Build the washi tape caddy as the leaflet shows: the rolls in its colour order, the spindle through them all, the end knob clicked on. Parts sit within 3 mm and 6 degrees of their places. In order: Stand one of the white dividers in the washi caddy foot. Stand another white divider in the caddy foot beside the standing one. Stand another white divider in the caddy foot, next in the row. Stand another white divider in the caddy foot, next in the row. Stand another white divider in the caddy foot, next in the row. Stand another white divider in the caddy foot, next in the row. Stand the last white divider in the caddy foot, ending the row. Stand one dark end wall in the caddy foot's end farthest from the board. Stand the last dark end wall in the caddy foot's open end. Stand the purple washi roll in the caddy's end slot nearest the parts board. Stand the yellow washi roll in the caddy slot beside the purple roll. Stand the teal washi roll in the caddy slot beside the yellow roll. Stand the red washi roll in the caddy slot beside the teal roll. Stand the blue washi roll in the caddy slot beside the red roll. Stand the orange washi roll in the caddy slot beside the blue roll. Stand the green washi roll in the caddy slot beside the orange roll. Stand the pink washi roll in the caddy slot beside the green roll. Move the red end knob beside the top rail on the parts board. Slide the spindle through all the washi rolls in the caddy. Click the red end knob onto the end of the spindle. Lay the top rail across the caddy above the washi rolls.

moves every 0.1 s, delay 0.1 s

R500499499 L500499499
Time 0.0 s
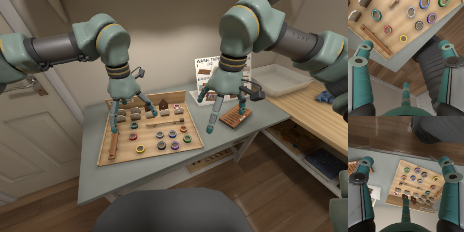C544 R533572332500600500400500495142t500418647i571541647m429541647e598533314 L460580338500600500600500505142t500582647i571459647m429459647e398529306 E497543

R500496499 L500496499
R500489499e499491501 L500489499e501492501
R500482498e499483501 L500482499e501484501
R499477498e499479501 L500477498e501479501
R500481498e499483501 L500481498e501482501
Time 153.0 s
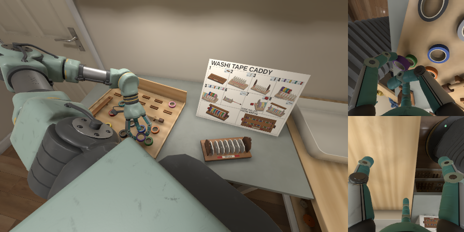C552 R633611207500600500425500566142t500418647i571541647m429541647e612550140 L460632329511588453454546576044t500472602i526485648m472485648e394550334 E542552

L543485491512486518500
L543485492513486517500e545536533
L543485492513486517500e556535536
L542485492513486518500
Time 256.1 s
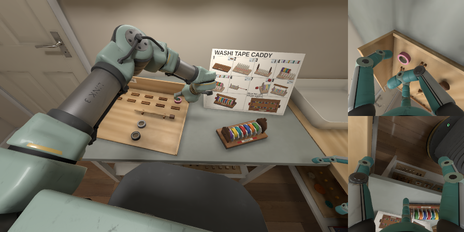C550 R627611277500600500402500520142t500418647i571541647m429541647e642551208 L510623386474582550546556432058t500472602i536479647m465480646e470538333 E512550

L490507504t500500501
L496501501501501502500
hold
hold
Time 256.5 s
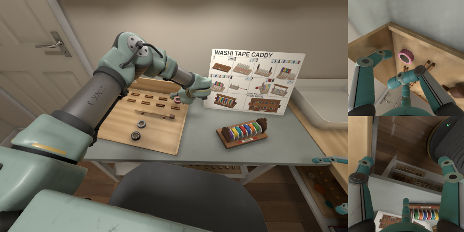C550 R627611277500600500402500520142t500418647i571541647m429541647e642551208 L506627389470578554537562431058t500471602i536479647m465480646e469541334 E512550

Lt500500499
L498503500
L498510500501500500500
L498516500t500500501
L499518499
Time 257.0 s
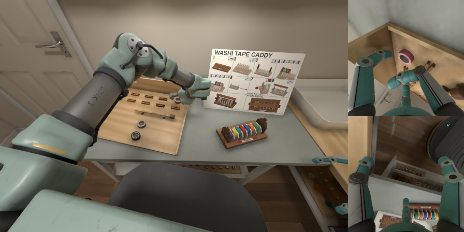C550 R627611277500600500402500520142t500418647i571541647m429541647e642551208 L505628389470578555537563432058t500471601i536479647m465480646e469542334 E512550

L499514499
hold
Lt500500499
hold
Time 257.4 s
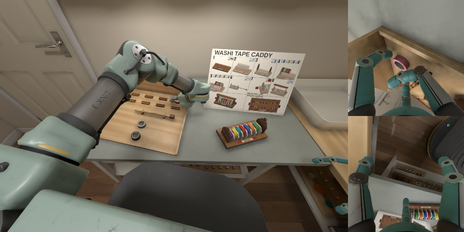C550 R627611277500600500402500520142t500418647i571541647m429541647e642551208 L505633389469578555537563432058t500472603i536479647m465480646e470546334 E512550

hold
Lt500500501i496502500m503501501
Lt500500501i497502500m502501501
Lm502501501
Li497502500m503502500
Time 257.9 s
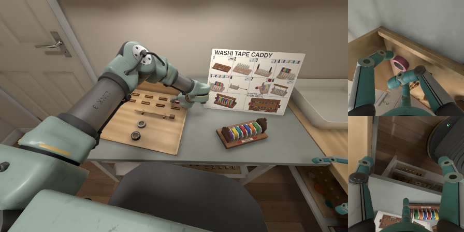C550 R627611277500600500402500520142t500418647i571541647m429541647e642551208 L505633389470578555537563432055t500471603i534481647m466481647e470546334 E512550

Lt500500499m504502500
Li497502500
Li497502500m504502500
Lt500500501i497502500m503502500
Lt500500501i497502500m503502500
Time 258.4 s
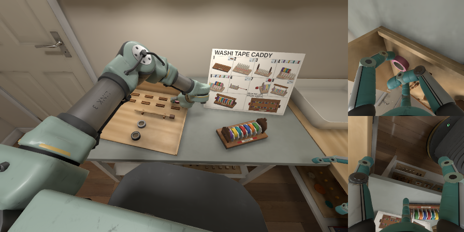C550 R627611277500600500402500520142t500418647i571541647m429541647e642551208 L505633389470578555537563432049t500471602i530483647m470483647e470546334 E512550

Li497502500m504502500
Li497502500
Lt500500499i496501500m504502499
Lm505502498
Li495501499m505502499
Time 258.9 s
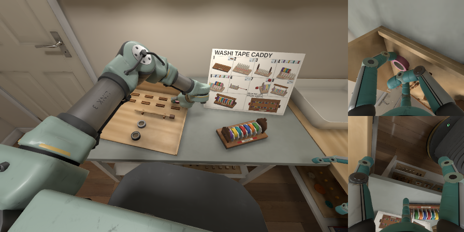C550 R627611277500600500402500520142t500418647i571541647m429541647e642551208 L505633389470578555537563432045t500471602i528485648m473485647e470546334 E512550

L499493499i494501499m505502499
L500481499500500499500t500500501m505501499
L506472495499497496500m506501499
L516469490497494491500
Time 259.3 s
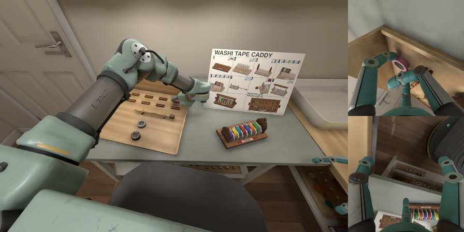C550 R627611277500600500402500520142t500418647i571541647m429541647e642551208 L505630389470578555538563432044t500471602i527485648m474486647e470545334 E512550

L528473484494490485500
L536479479492487481500
L543483476490484477500
L549485472489483474500
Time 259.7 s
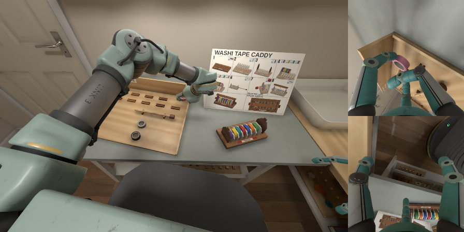C550 R627611277500600500402500520142t500418647i571541647m429541647e642551208 L515623384477585547554551434044t500471603i527485648m474486647e469539334 E512550

L553486470488481471500
L556486469487480470500
L557486468487480469500
L557486467487480469500
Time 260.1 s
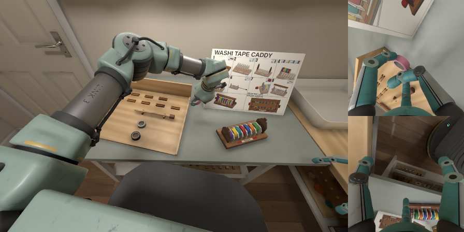C550 R627611277500600500402500520142t500418647i571541647m429541647e642551208 L533619375497595533579522443044t500471603i527485648m474486647e470541334 E512550

L557486467487480469500
L557486467487479469500
L557486467487479469500e504529501
L557486467487479469500
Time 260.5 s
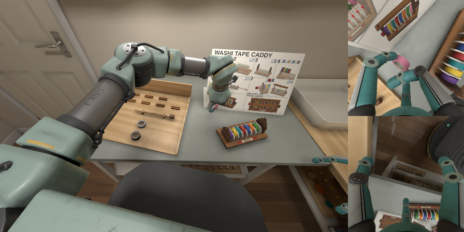C550 R627611277500600500402500520142t500418647i571541647m429541647e642551208 L552615364523595522592486462044t500471603i527485648m474486647e471546334 E512550

L557487467487480469500
L557487467487480469500
L554488468488480470500
L550489470488482472500
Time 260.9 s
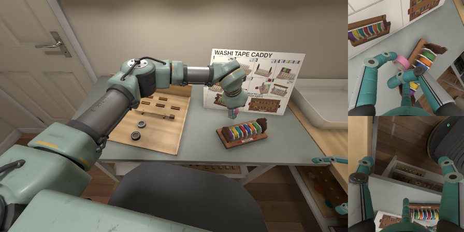C550 R627611277500600500402500520142t500418647i571541647m429541647e642551208 L572611354549585517587452487044t500471603i527485648m474486647e472556334 E512550

L546490472489483474500
L542491475490485477500
L536497478492487480500
L531506483494490484500
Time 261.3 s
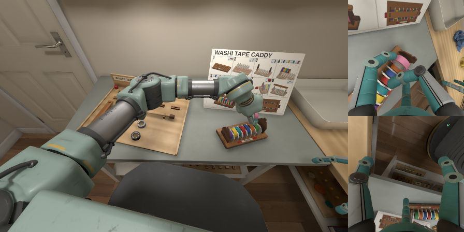C550 R627612277500600500402500520142t500418647i571541647m429541647e641551208 L588608346568571519571430509044t500471603i527485648m474486647e476567331 E512550

L522511489496493489500
L513508494
hold
hold
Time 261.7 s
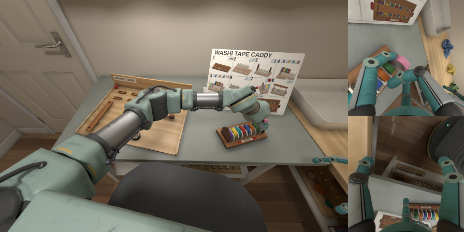C550 R627612277500600500402500520142t500418647i571541647m429541647e641551208 L595611342574564521561423517044t500471603i527485648m474486647e480576327 E512550

hold
hold
hold
hold
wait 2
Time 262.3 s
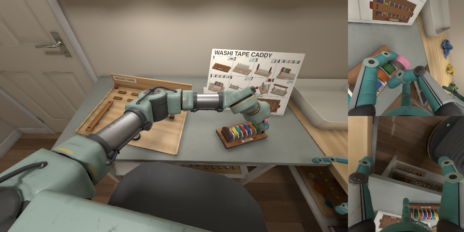C550 R627612277500600500402500520142t500418647i571541647m429541647e641551208 L595611342574563521561423518044t500471603i527485648m474486647e481576327 E512550

L502502499501501499500
L505505500
L505505500
hold
hold
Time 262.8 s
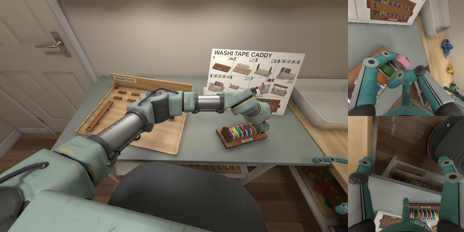C550 R627612277500600500402500520142t500418647i571541647m429541647e641551208 L597612343575563521560422516044t500471603i527485648m474486647e482577326 E512550

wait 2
L498502499500501500500
L498505499
L498509499
L497512499
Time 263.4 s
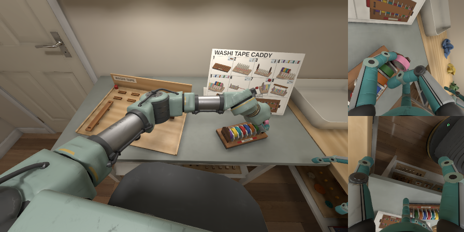C550 R627612277500600500402500520142t500418647i571541647m429541647e641551208 L597613343575563521561422516044t500471603i527485648m474486647e482578326 E512550

L496514498
L496514498
L497510498
hold
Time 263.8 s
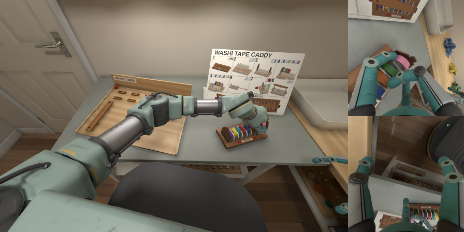C550 R627612277500600500402500520142t500418647i571541647m429541647e641551208 L596618342575563520561422516044t500471603i527485648m474486647e481581325 E512550

hold
hold
hold
Li503498500m497498500
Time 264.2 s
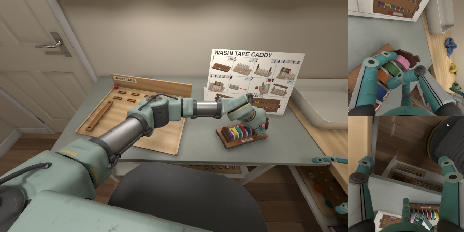C550 R627612277500600500402500520142t500418647i571541647m429541647e641551208 L596620342575563520561422516044t500471602i527485648m474486647e481582325 E512550

Lt500501500
Lt500502501
Li503498500m497499500
Lt500500499m497498500
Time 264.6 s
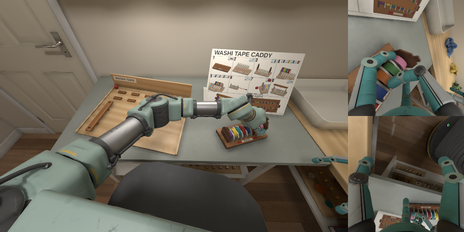C550 R627612277500600500402500520142t500418647i571541647m429541647e641551208 L596620342575563520561422516047t500472603i530483648m471485648e481582325 E512550

Lt500499499i502499499
Li502499499m498498499
Li502499499
Lt500500499i503498499m498498499
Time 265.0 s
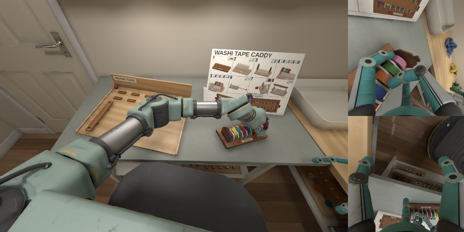C550 R627612277500600500402500520142t500418647i571541647m429541647e641551208 L596620342575563520561422516051t500472602i533481647m468483647e481582325 E512550

Li503498500m497498500
Lm497498500
Lt500500501m497498500
hold
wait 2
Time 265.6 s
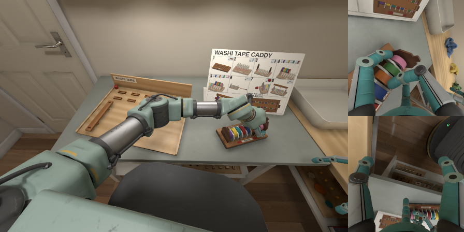C550 R627612277500600500402500520142t500418647i571541647m429541647e641551208 L596620342575563520561422516057t500472602i536480647m465480647e481582325 E512550

Lt500500499
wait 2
L498483499t500500501
L498471499
L498471499
L499482499
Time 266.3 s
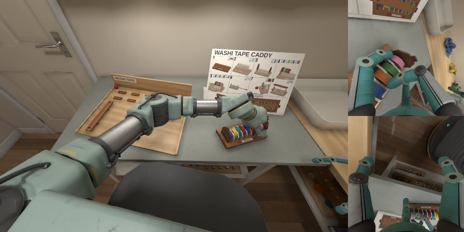C550 R627612277500600500402500520142t500418647i571541647m429541647e641551208 L596616342575562521560422516058t500472602i536480647m464479647e481580326 E512550

Lt500500499
hold
hold
hold
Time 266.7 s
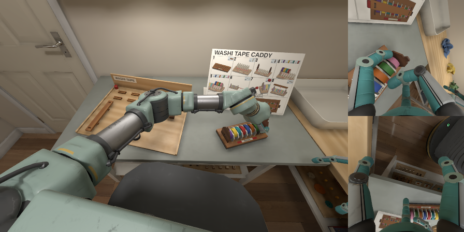C550 R627612277500600500402500520142t500418647i571541647m429541647e641551208 L596612342575563520561422516058t500472602i536480647m464479647e481577327 E512550

Lt500500501i497502500m503501500
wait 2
Lt500500499i497502500m503502500
Li497502500
Li497502500m502502500
Lt500500501i497502500m503502500
